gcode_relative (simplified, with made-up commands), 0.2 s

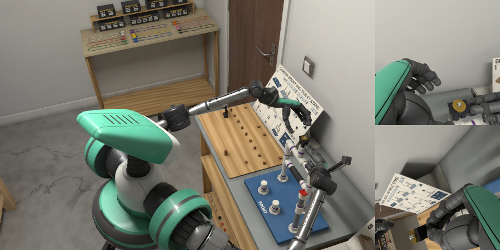R 607 -257 342, 40 92 4, 62 -24 -75, 0, tips 15 38 124, 24 53 126, 6 54 125, -10 43 56, -22 42 51. L 636 -187 395, -14 -63 -76, -94 34 -11, 60, tips 15 -10 125, 21 -85 125, 4 -85 125, -12 -85 122, -27 -87 109. Base. Camera -278 -688 1298, 45 60 -66, 76 -65 -7

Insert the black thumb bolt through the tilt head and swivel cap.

T1 G91 G1 X1.2 Y1.0 Z-0.3 A4.0 B8.9 C-0.1 S0.0
